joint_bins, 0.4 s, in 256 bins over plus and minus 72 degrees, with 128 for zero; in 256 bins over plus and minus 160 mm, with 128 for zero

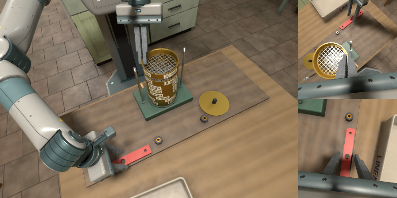R joints 83 23 -92 52 -78 76 -69, 781 -177 58, -2 26 -97, 100 9 0, 50. L joints 102 25 -90 123 -100 82 73, 543 11 254, 34 -17 -92, -45 -89 0, 4. Torso joints 679. Base. Camera 944 -65 644, -53 9 -84, 33 94 -10

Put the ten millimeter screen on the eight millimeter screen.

126 127 128 126 128 127 127 100 126 128 127 129 125 127 129 1 128 128 128 128
